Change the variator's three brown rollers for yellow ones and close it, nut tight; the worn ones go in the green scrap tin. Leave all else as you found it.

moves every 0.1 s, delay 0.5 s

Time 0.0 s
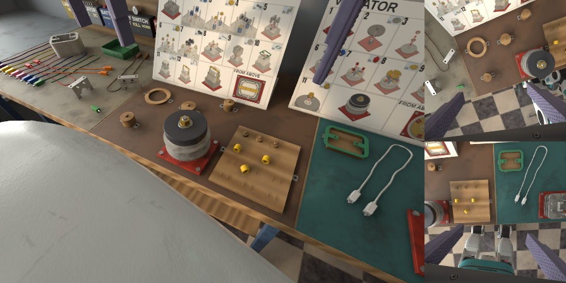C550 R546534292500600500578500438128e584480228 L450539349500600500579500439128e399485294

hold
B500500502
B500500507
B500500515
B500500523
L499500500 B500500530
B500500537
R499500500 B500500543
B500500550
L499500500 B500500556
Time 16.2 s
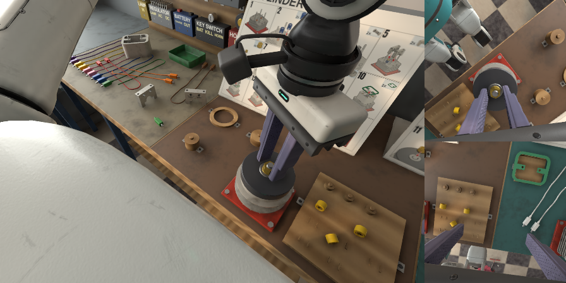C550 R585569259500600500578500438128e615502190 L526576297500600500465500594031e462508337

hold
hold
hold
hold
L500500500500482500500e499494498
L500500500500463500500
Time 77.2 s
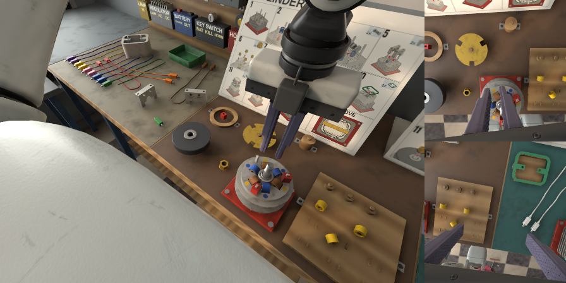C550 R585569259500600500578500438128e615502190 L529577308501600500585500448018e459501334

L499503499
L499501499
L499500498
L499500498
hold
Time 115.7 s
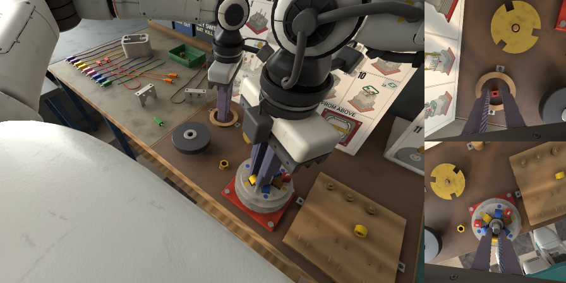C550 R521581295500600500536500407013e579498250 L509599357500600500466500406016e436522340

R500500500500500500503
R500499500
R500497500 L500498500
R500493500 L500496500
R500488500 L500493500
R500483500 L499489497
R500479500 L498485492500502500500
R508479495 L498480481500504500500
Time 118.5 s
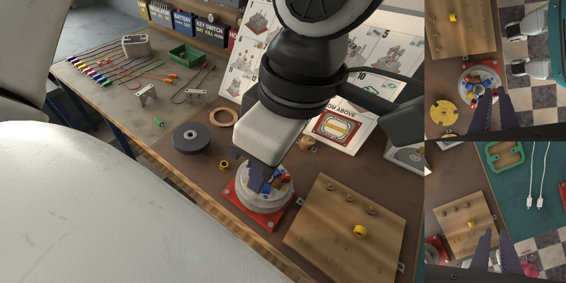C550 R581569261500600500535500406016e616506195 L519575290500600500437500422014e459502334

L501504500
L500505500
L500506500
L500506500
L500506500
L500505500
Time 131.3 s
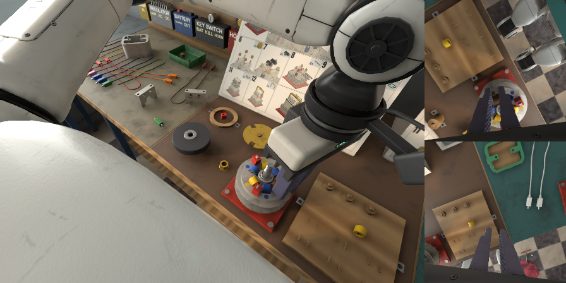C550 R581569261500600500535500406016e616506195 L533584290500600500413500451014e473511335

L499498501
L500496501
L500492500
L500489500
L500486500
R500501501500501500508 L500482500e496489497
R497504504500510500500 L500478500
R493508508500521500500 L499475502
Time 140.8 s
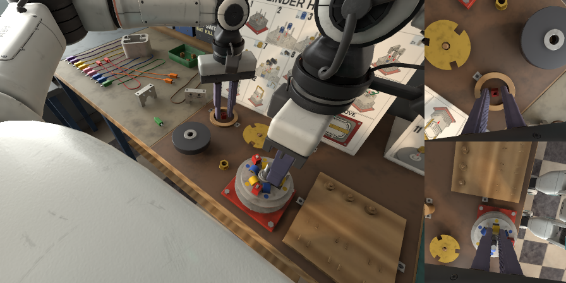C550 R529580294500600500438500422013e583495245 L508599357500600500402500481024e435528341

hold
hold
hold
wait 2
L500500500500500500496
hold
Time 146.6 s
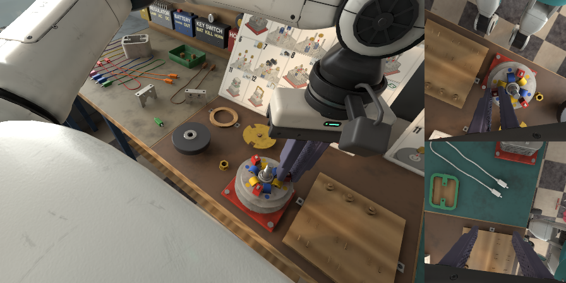C550 R589569256500600500438500422070e616505186 L535581296500600500400500510013e471513336

L500493500
L500489500
L499488506500498500500
L499490516500495500500
L498494529500491500500e483498504
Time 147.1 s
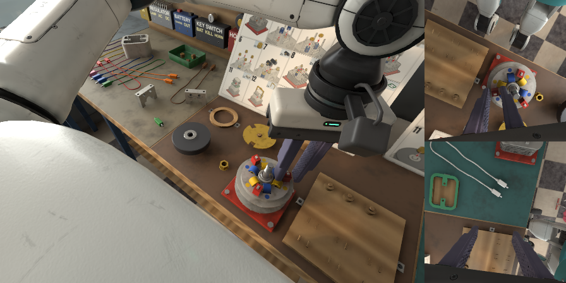C550 R589569256500600500438500422070e616505186 L535581296500600500400500510021e471513336

L496499542500487500500e479501505
L495505551500485500500
L494512554500485500500
L494519550500485500500
L496524544501485500540
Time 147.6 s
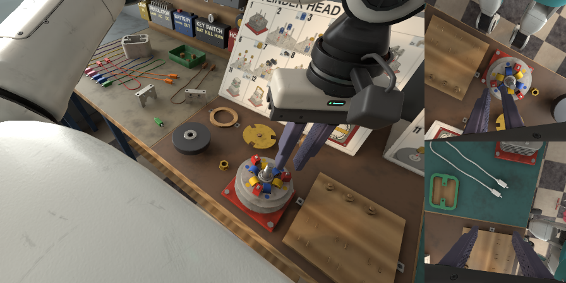C550 R589569256500600500438500422070e616505186 L534576303500600500400500502021e467511337

L497524532501487500540
L498521518501491500540
L499516508501494500540e498504501
L500512503501498500540e500500500
L501506500500500499540e501500500
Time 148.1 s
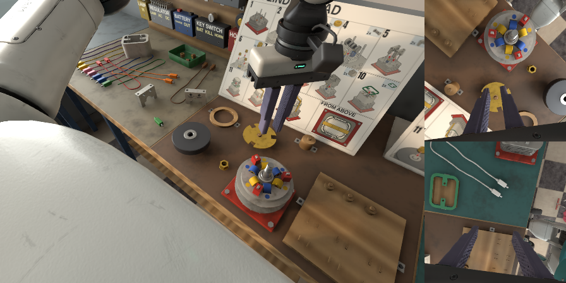C550 R589569256500600500438500422070e616505186 L532583330500600499403500474021e457518340

L500503499500500500540e501501500
L500501500500500500540e500500500
L500499500500500500528e501500500
L500499500
hold
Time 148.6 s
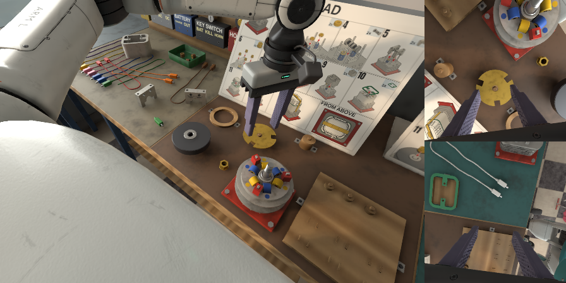C550 R589569256500600500438500422070e616505186 L531591335500600500406500465061e456520341

hold
hold
L500502500
L501505500
L501508499
L500510499
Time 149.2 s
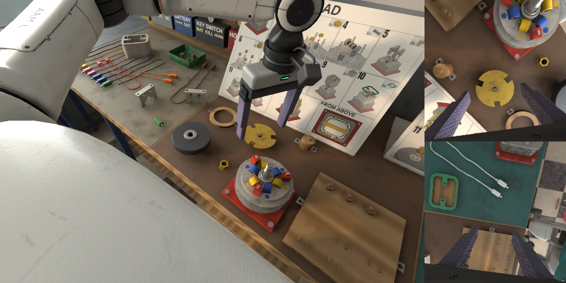C550 R589569256500600500438500422070e616505186 L531591335500600500406500465104e456521341

L500511500
L500510501
L500507500
L500505500
hold
hold
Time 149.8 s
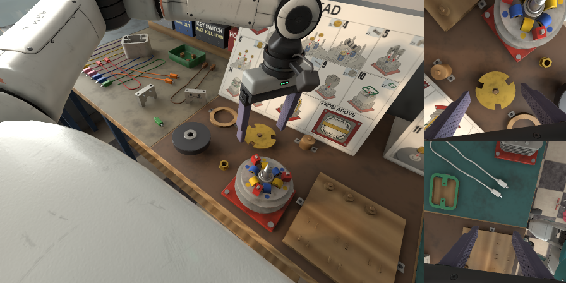C550 R589569256500600500438500422070e616505186 L531595335500600500406500465104e457523341

L500500500500500500469
hold
hold
hold
hold
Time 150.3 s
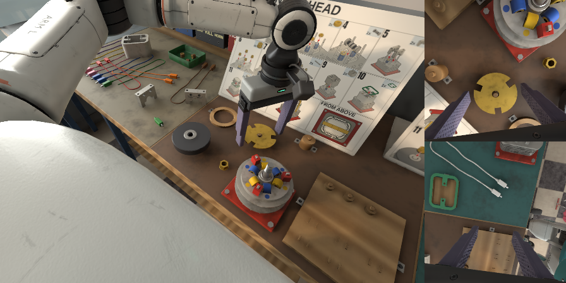C550 R589569256500600500438500422070e616505186 L531598335500600500406500465104e457524342

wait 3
L500498500
L500496500
L500493500
L500490500
L500485499
L499479496500499500500
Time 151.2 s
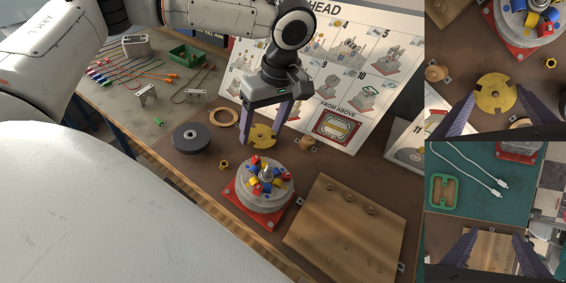C550 R589569256500600500438500422070e616505186 L531598335500600500406500465085e457524342

L498469490
L497461483500498500500e498478495
L496458474500498500500
L495460464500498500500
L494468456500498500500
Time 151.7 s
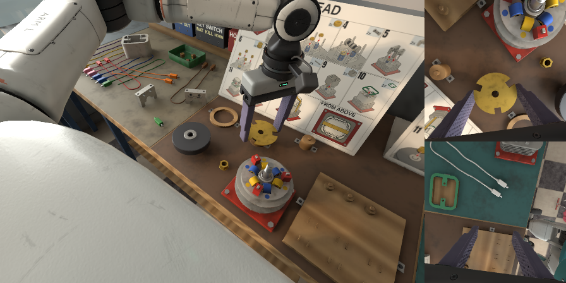C550 R589569256500600500438500422070e616505186 L531593334500600500406500465085e456521341

L493478451500498501500
L493491451499498501500e509485493
L493500455499498500500
L495507467499498500500
L497510480
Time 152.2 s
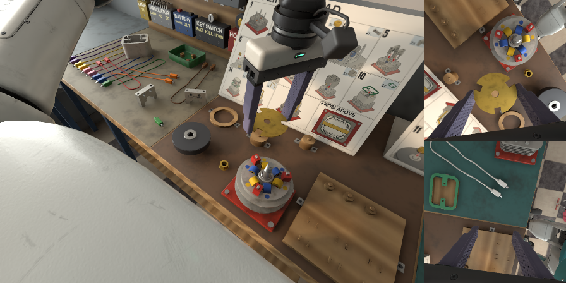C550 R589569256500600500438500422070e616505186 L529572321501600500408501461085e456510338

L499511491
L500509498
hold
L500501500
hold
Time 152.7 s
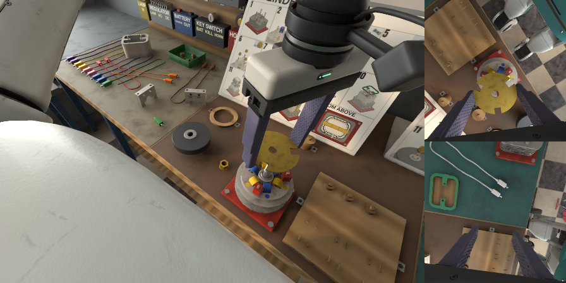C550 R589569256500600500438500422070e616505187 L526570299500600501409501458085e461505336

hold
hold
L500501500500499500500
L500502500
L500504500
L500505500
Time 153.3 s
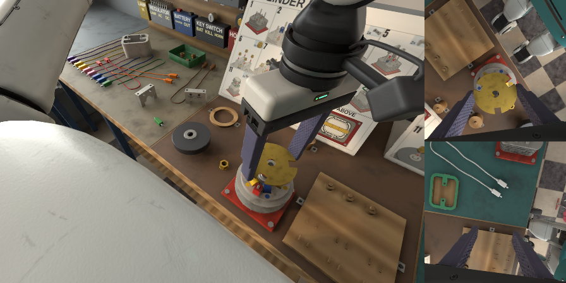C550 R589569256500600500438500422070e616505186 L526573297500600500409500458085e461506336

L500505500
L501505500
L501505500
L500505500
L500505500
L500506500
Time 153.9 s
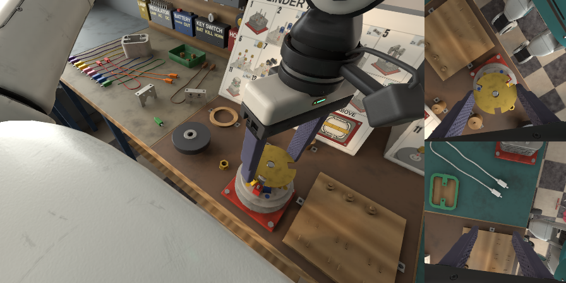C550 R589569256500600500438500422070e616505186 L526575297500600500410500457085e462507336

L500506500
L500505501
L500503501
L501503501
L501505501
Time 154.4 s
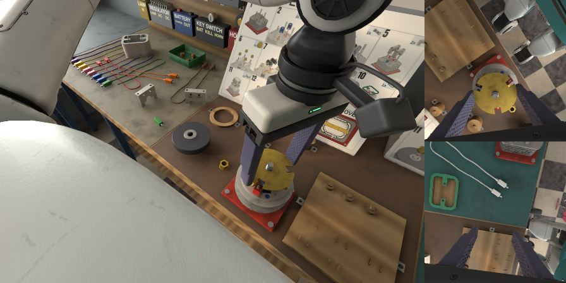C550 R589569256500600500438500422070e616505186 L526578297500600500410500457085e462509337

L501506501
L500506501e500499500
L500506501
hold
hold
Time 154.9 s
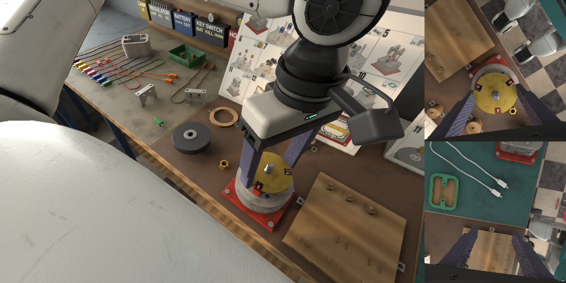C550 R589569256500600500438500422070e616505187 L526580297500600500410500457085e463510337

hold
hold
hold
hold
hold
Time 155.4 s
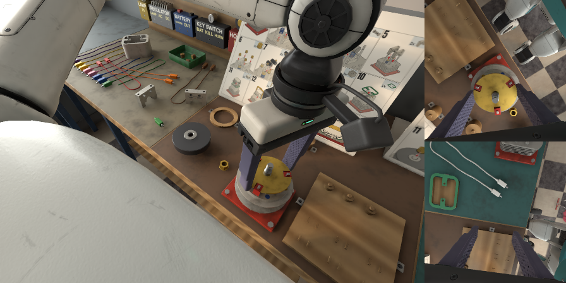C550 R589570256500600500438500422070e616505187 L526582297501600500410501457085e462510338

L500501501
L500500501
L500496501
L500492501
L500487501
L500484501
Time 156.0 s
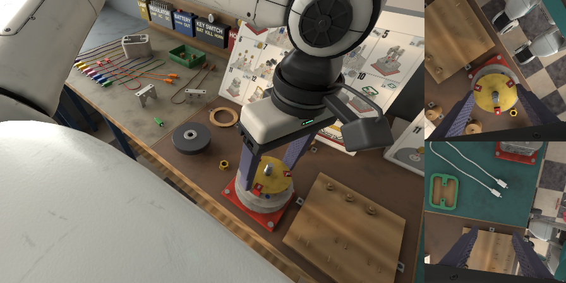C550 R589569256500600500438500422070e616505187 L526582297501600500410500457085e462510338

L500480500
R500500500 L500479501
L502482513
L504488528
L506497544e489507504
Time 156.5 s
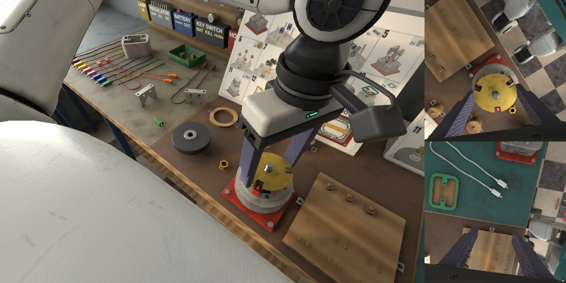C550 R589569256500600500438500422070e616505186 L526577297500600500410500457085e462508337

L508507555e489510505
L508520556e492515506
L507532552
L505542540
L504545528
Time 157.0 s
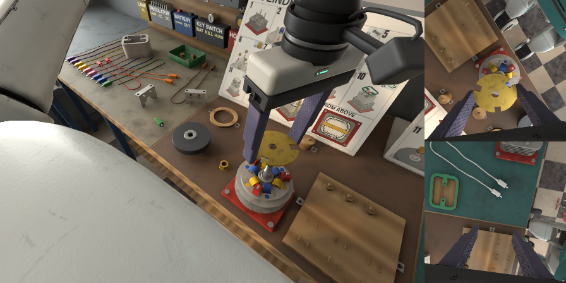C550 R589569256500600500438500422070e616505186 L527570306500600500410500457085e459507337

L502539516
L501528508
L501519503e501505501
L501514500
L500508499
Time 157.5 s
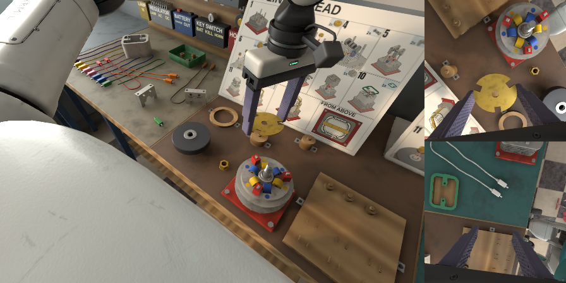C550 R589569256500600500438500422070e616505186 L531587333500600499410500457085e456519341

L500505499
hold
hold
L500502500
hold
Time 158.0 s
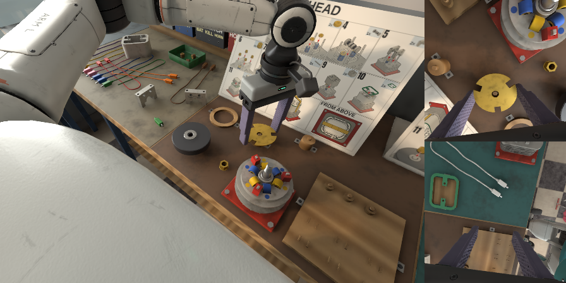C550 R589569256500600500438500422070e616505186 L531598335500600500410500457085e456523342

L500500500500500500500
hold
hold
hold
L500500500500500500515
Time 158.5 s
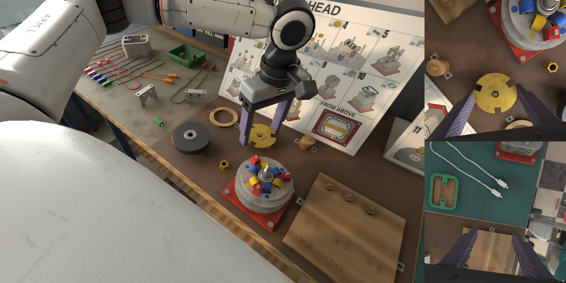C550 R589569256500600500438500422070e616505187 L531598335500600500410500457085e456523342

hold
hold
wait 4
L500499500
L500498500
L500493500
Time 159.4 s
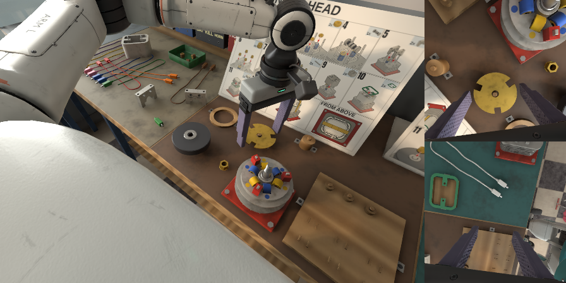C550 R589569256500600500438500422070e616505186 L531598335500600501410500457100e456523342

L500488500500500500460
L500482498499503500460
L500476495499507500460
L502466487500511500500
L503457477500515501460e507478494
L504457463500517501460e511475492
L505463451500518500463
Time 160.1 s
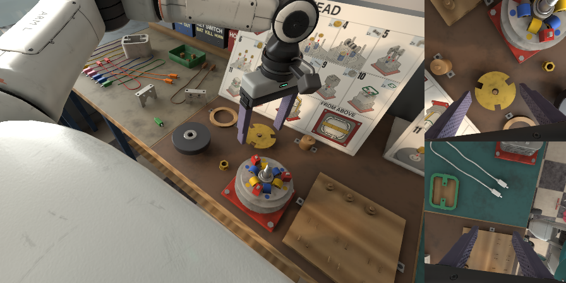C550 R589569256500600500438500422070e616505186 L531593335500600500409500459100e456522341

L506476444500518500500
L506489442500517500500
L505501451499514501500
L504508465499511500500
L502513480499506500500e510501498
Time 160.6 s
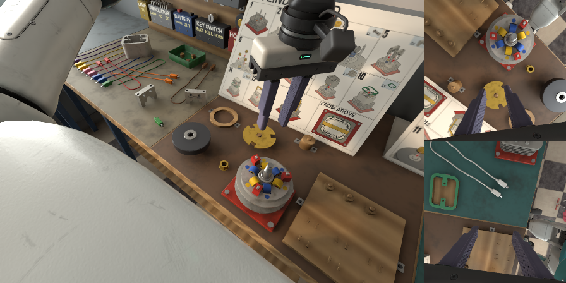C550 R589569256500600500438500422070e616505187 L533572319500600500401500486021e460511338

L500515493
L500513499
L500509501
hold
L500501500
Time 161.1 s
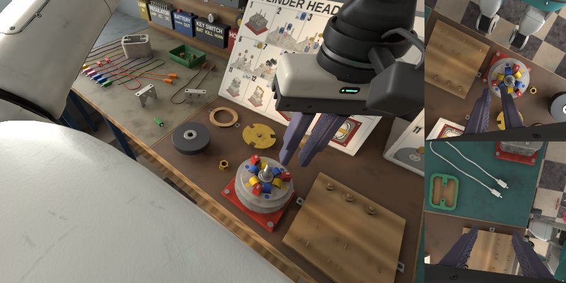C550 R589569256500600500438500422070e616505187 L535573297500600501400500509021e471509335

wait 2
L500503500
L500506500
L500509500
L500510500
L500508500
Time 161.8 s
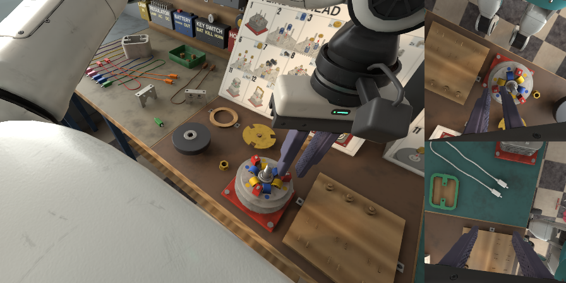C550 R589570256500600500438500422070e616505186 L535577296500600500400500509021e471511335

L500505500
hold
hold
L500500500500500500489
hold
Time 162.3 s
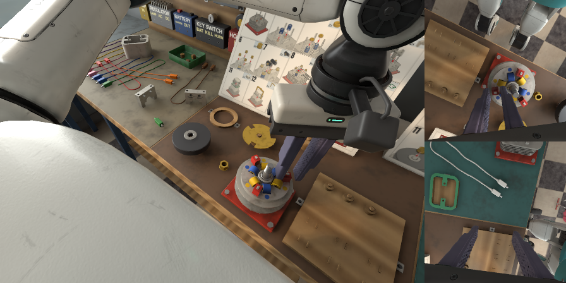C550 R589570256500600500438500422070e616505186 L535580296500600500400500509021e471512336

hold
hold
hold
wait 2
L500500500500500500496
hold
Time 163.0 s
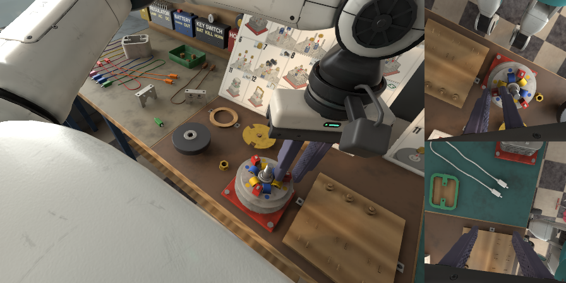C550 R589570256500600500438500422070e616505186 L535582296500600500400500509014e472513336

hold
L500500500500500500510
L500500500500500500508
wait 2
L500499500
L500497500
L500493500
L500489500
L499488505500502500500
L498490515500506500500
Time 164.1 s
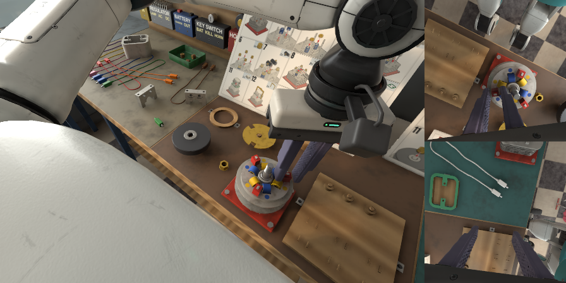C550 R589570256500600500438500422070e616505186 L535582296500600500400500509021e472513336

L498494528500510500500
L496499541500514500500e480507507
L495505549500516500500e477510508
L494512553500517500500e478515508
L495518552500517500500e483518507
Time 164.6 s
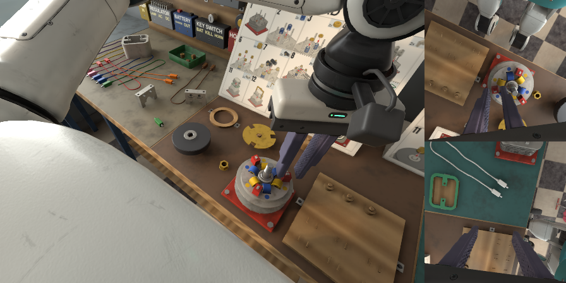C550 R589570256500600500438500422070e616505187 L535577298500600500401500511021e469512336

L496523545501517500500e488516505
L497524533501515500540
L498522520501512500540
L499517510501507499540
L500512503501503499540
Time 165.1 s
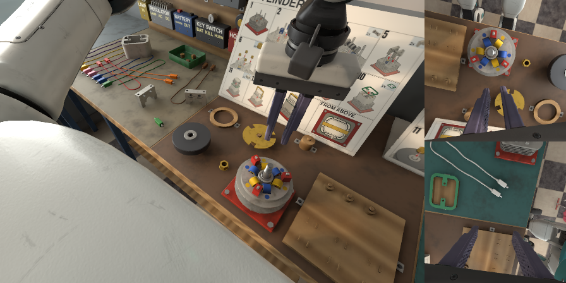C550 R589569256500600500438500422070e616505186 L532579322500600499407500538021e459519340

L500507500500501500540
L501503499500500500540
L501501499500500500540
L500500500500500500532
hold
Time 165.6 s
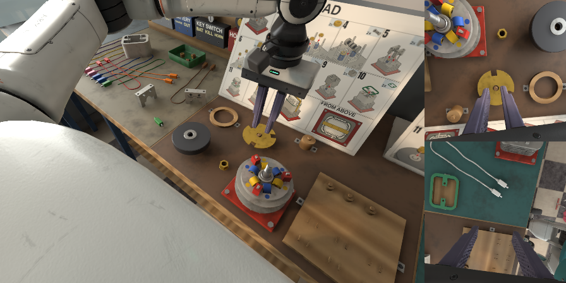C550 R589569256500600500438500422070e616505186 L531590335500600500418500557043e456524342

hold
hold
L500502500
L500505500500501500500
L500508500
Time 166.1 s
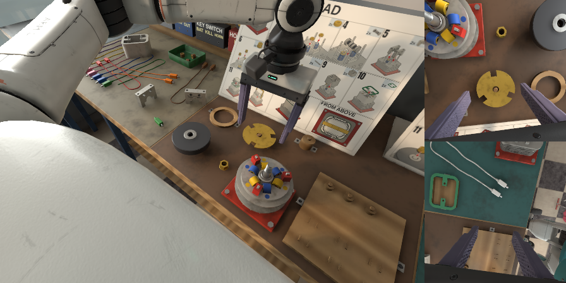C550 R589569256500600500438500422070e616505186 L531592335500600500418500557104e456525342

L500510500
L499511500
L499510500
L500507500
L501504500
hold
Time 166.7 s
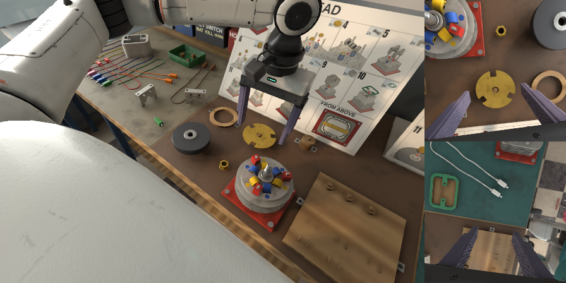C550 R589569256500600500438500422070e616505186 L531594335500600500418500558104e456526342

hold
L499500500501500500469
hold
L500500500
hold
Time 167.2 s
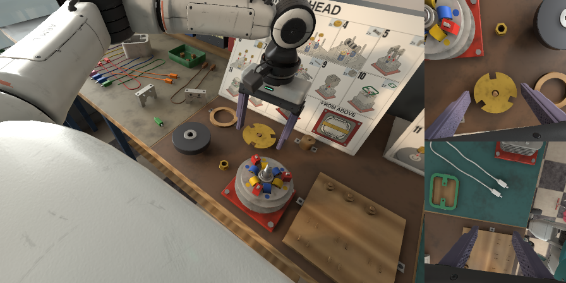C550 R589569256500600500438500422070e616505186 L531598335500600500418500558104e456528342

hold
hold
hold
hold
L500499500
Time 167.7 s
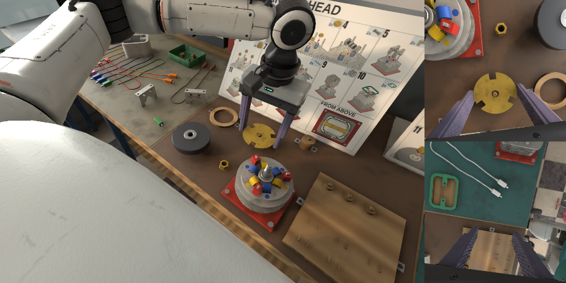C550 R589569256500600500438500422070e616505186 L531598335500600501418500558084e456528342

L500497500
L500493500
L500489500
L500485498
L500479496e500487498
L499469490e501482497
L497461484e500482497
L496458473e501480496
L495461464499500500500e503480495
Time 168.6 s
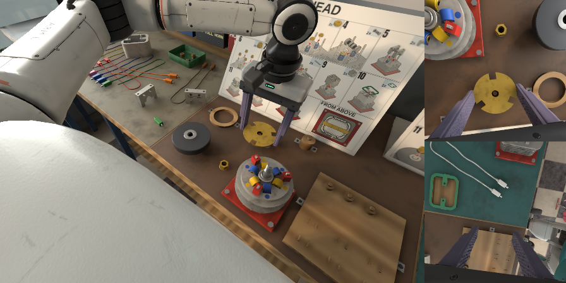C550 R589569256500600500438500422070e616505186 L531595335500600500418500558084e456526342

L494469455e505480494
L493478450
L493490451
L493500456
L495507468
